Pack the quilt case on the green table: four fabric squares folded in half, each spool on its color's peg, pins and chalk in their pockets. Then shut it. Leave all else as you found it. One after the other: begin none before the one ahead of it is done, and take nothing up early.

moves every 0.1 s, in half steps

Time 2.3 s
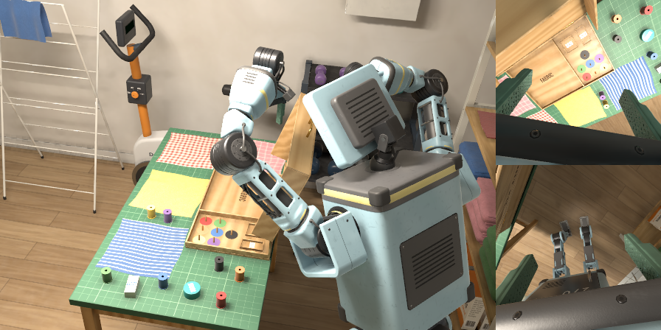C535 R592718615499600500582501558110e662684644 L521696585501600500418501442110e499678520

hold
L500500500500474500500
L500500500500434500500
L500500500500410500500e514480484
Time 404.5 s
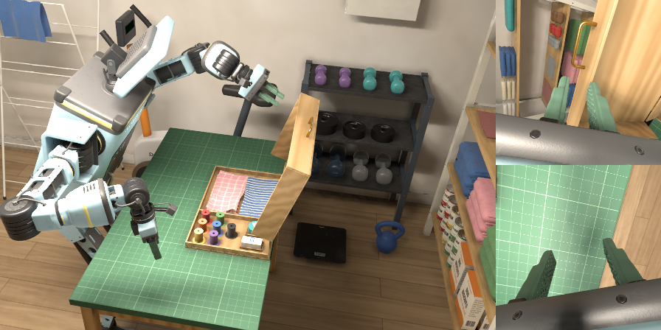C535 R444775529521598497526491404061e358730511 L537697629584552486449586508023e465693706

L541524489499500494500
L539522490498500492497
L538520491498500492500
L536518491500500491500
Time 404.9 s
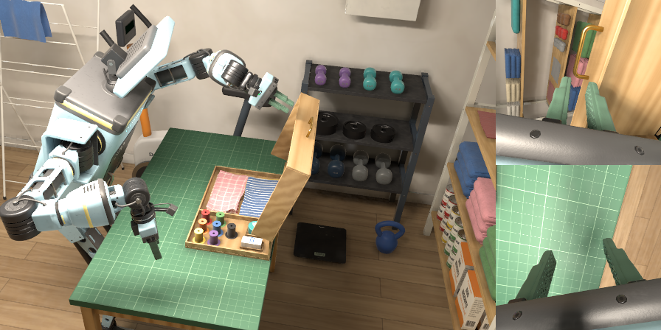C535 R444775529521598497526491404061e358730511 L545702626587547485454588507020e466698703

L522512496
L508504498
hold
hold
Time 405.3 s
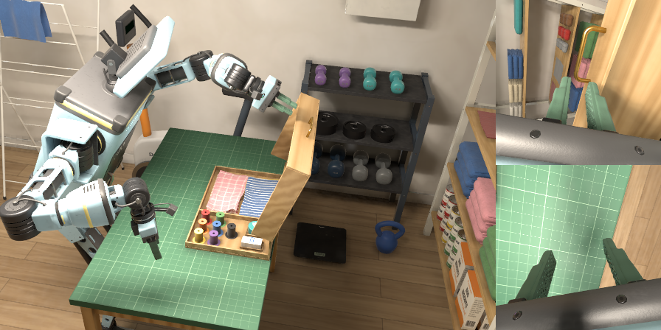C535 R444775529521598497526491404061e358730511 L547703626588545485455589508020e467699701

hold
hold
L516508497
L532516493
L539520490499500498500
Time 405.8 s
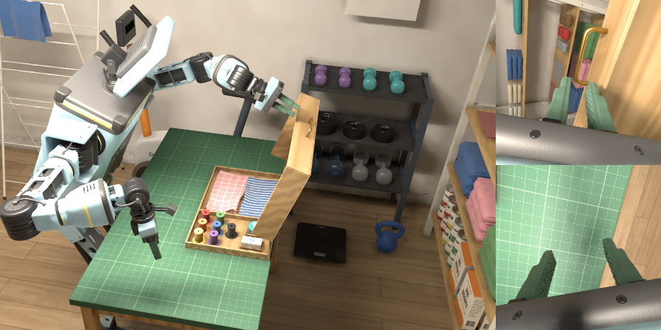C535 R444775529521598497526491404061e358730511 L551705625588545485455589508020e467701699

L539520490
L538520491
L534518492499500498500
L522510496
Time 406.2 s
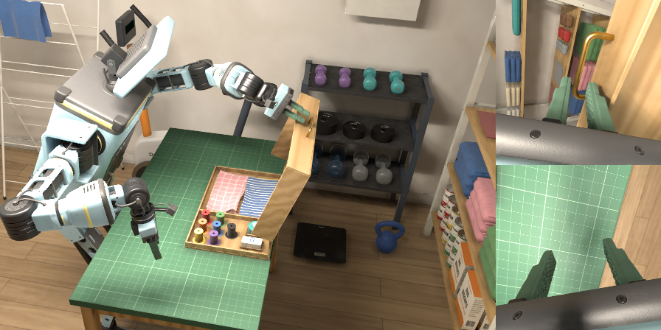C535 R444775529521598497526491404061e358730511 L558709623588545485456590507020e466705692

hold
hold
hold
L508504498
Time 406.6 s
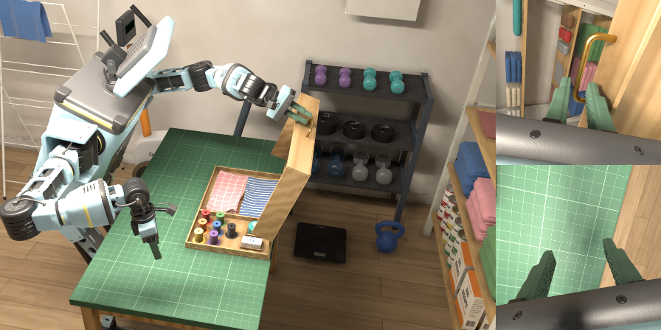C535 R444775529521598497526491404061e358730511 L560709623589544485457590507020e466705691

L516508497
L518510496
L519508498
L518508496
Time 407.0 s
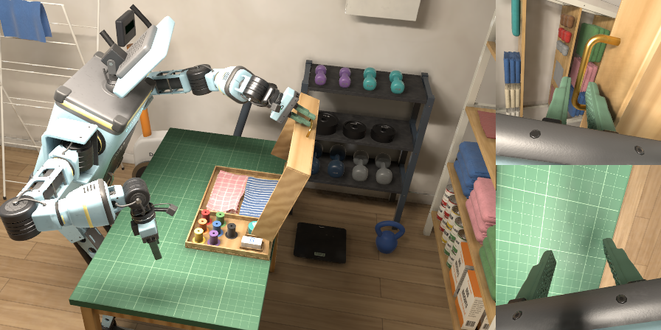C535 R444775529521598497526491404061e358730511 L564711622589544485457590507020e465707686

L516508497
L510506497
hold
hold
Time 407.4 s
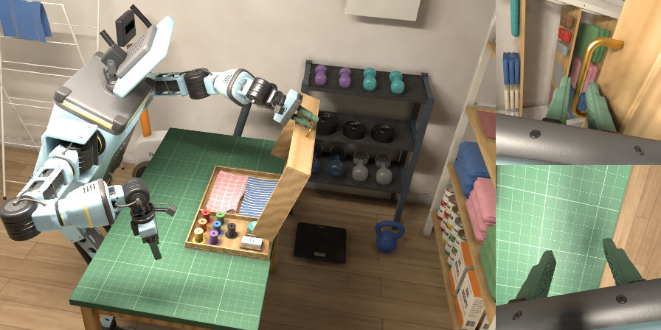C535 R444775529521598497526491404061e358730511 L566712622589544485457590507020e463708681

hold
L500500500500500500497
L500500500
L500500500500500500497
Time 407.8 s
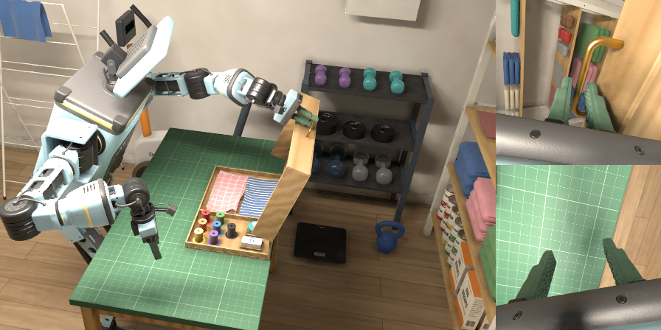C535 R444775529521598497526491404061e358730511 L566712622589544485457590507017e463708681

hold
L500500500500500500497
L500500500
L500500500500500500497
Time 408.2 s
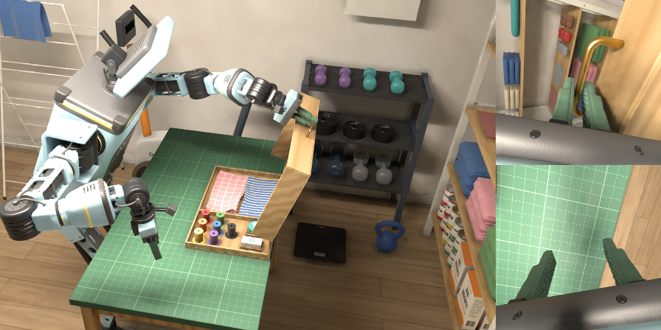C535 R444775529521598497526491404061e358730511 L566712622589544485457590507011e463708681

hold
L500500500500500500497
hold
hold
hold
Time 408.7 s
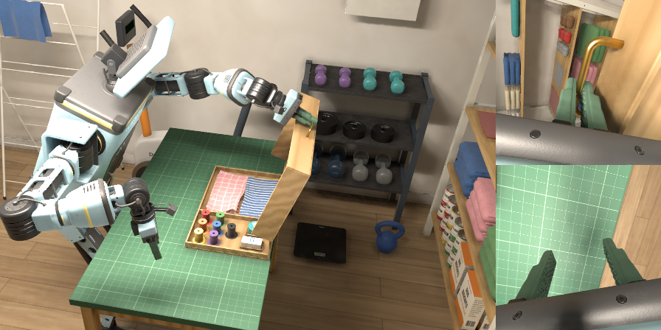C535 R444775529521598497526491404061e358730511 L566712622589544485457590508007e463708681

L490498503
L478496504499498503500
L467494505
L459494507500500504500
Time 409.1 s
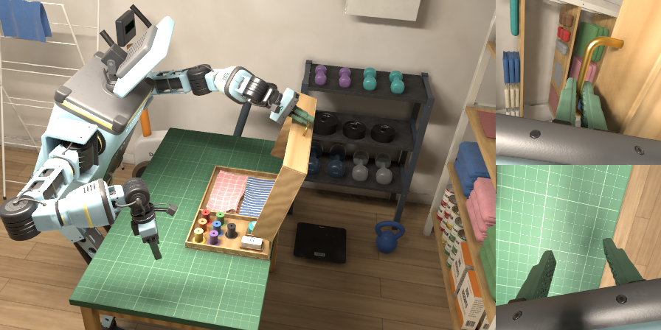C535 R444775529521598497526491404061e358730511 L562711622588544486456590508007e466706688

L453494508
L448496508498500505500
L440498509499500507500
L436502509499500507500
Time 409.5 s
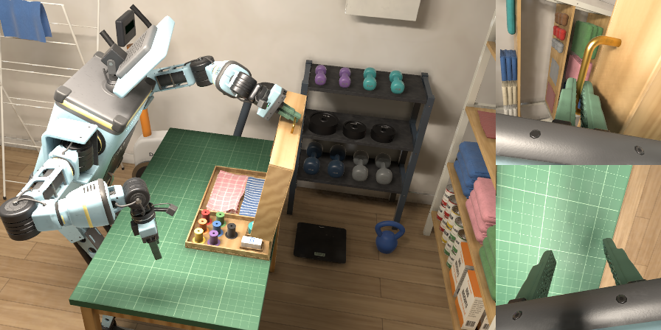C535 R444775529521598497526491404061e358730511 L550710624587548486453588508007e468702699

L436504509499500507500
L434508510
L436512509501500506500
L436514509500500509500
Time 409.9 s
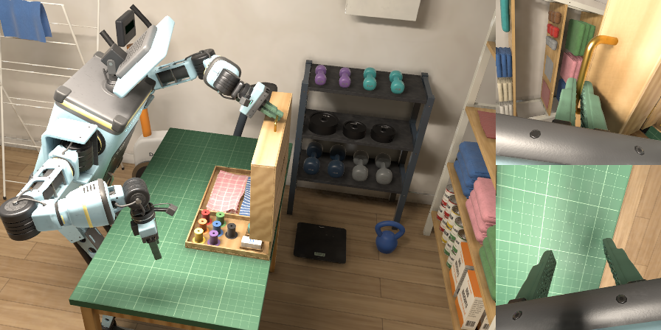C535 R444775529521598497526491404061e358730511 L537711627586550486451587509007e468700708

L437518508
L439520507499500507500
L439524507500500509500
L439526507
